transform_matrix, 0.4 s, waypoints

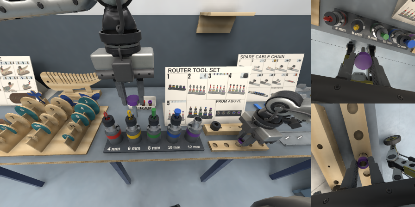R 267 -426 56, 0 0 -100, -99 15 0, 23. L 345 -4 287, 0 0 -100, -14 -99 0, 33. Base. Camera 123 -18 461, 73 -16 -66, -21 -98 0
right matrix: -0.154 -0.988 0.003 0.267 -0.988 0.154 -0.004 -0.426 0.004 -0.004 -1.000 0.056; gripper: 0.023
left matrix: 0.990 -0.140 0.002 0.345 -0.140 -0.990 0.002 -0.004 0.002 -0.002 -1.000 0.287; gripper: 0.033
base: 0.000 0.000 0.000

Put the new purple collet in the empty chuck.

right matrix: -0.155 -0.988 0.005 0.278 -0.988 0.155 -0.004 -0.399 0.003 -0.005 -1.000 0.135; gripper: 0.000
left gripper: 0.023
